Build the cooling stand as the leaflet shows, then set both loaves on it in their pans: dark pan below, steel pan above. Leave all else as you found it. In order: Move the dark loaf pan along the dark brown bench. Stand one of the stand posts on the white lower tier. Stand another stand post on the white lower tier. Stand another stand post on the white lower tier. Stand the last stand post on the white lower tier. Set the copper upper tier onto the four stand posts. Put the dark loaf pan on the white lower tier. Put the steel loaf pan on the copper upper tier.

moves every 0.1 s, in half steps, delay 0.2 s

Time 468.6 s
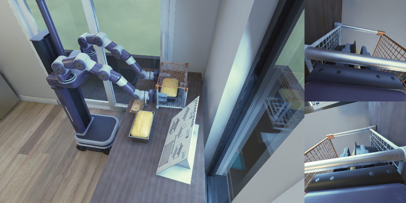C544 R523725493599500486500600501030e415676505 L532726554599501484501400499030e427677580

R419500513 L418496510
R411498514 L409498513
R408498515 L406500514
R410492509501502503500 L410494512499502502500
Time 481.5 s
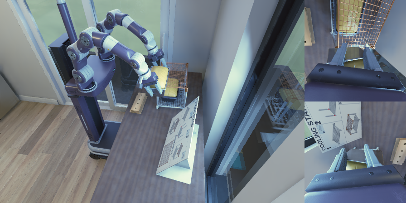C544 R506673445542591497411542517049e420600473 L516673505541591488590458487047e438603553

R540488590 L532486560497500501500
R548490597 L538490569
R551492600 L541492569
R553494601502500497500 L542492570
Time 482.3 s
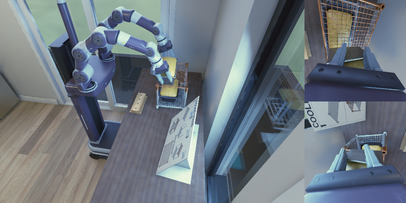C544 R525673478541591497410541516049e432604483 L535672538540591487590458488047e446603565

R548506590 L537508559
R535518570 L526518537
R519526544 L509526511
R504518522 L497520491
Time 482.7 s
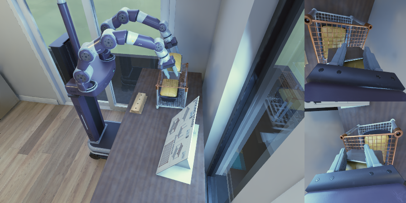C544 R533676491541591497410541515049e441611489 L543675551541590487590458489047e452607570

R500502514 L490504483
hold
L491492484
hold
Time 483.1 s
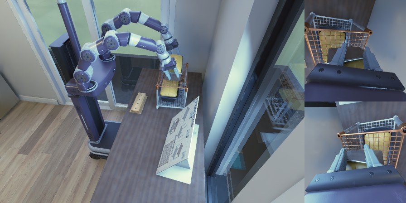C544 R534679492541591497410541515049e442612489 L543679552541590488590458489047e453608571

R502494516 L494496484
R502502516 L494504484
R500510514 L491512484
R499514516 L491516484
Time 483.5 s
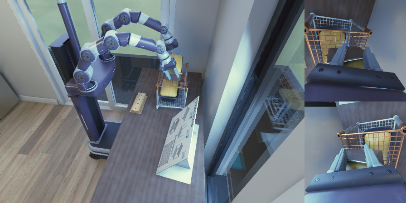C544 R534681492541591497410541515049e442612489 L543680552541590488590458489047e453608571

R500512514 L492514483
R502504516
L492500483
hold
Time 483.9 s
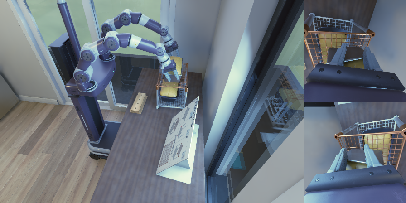C544 R534683492542591497410542515048e443613489 L543683552541590488590458489047e454609571

hold
hold
R498500499 L496500499
R496496485 L497496512
R490478476 L494478523
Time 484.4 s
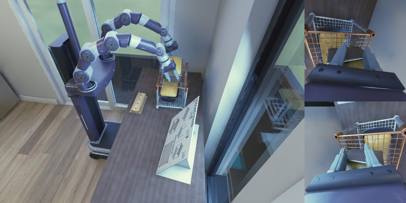C544 R534683492542591498410542515048e443613489 L543683552541590487590458489047e454609571

R484454477500502500504 L490454525500500500503
R471436485 L477436523
R459428489500500500512 L464430521500500500513
R439434490 L444434525
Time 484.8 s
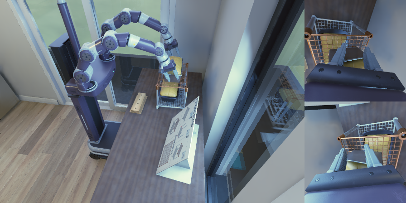C544 R532678488542591498411542517052e438609487 L542677556541590486590458488050e450606573

R422442491500500500513 L427442533502500501513
R410446490 L419446537
R407448490499500502511 L417450538502500501512
R412452491 L419452537
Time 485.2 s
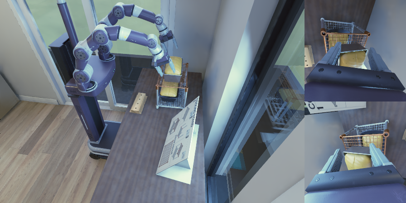C544 R517663486543590498411543516077e423598487 L528663563541590487590457488076e436597577

R419456491501500503506e426462498 L426456534501500503506e432468512
R435466492e443468498 L442466528e448472509
R454476493e474486499 L458476520e463476504
R475490495 L477488509
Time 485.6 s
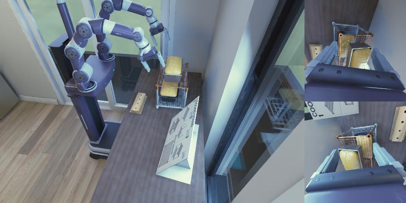C544 R502655484543590498411543516094e407591486 L515654570541590487590457488094e421590579

L493496503
hold
R500498500
L497498501
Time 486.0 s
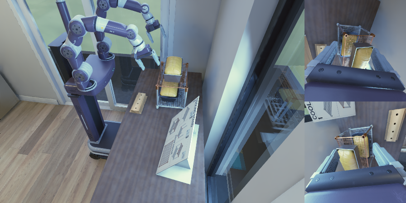C544 R497653483542591498411542516094e405590486 L511652571541590487590458488094e419588580

hold
R496496499 L494496498
R496496499 L494496498
R496498499
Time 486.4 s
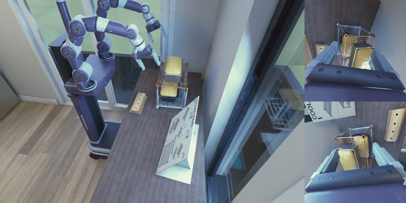C544 R497653484542591498411542516094e405590486 L511652571540591487590458488094e419588580

hold
hold
hold
hold
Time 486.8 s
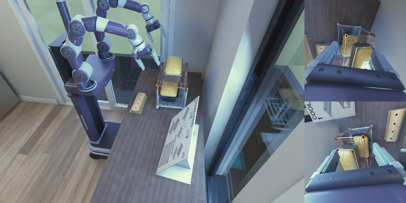C544 R497653483542591498411542516094e404590486 L510652571540591487590458488094e419588580

hold
hold
hold
hold
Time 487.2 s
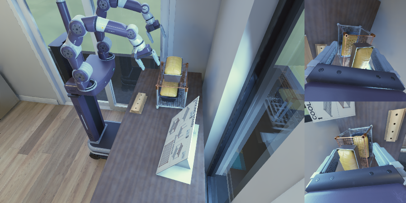C544 R497653483542591498411542516094e404590486 L510652571540591487590458488094e419588580

hold
hold
hold
hold
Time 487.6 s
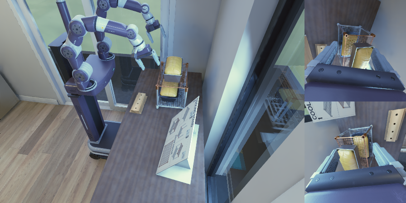C544 R497653483542591498411542516094e404590486 L510652571540591487590458488094e419588580

done
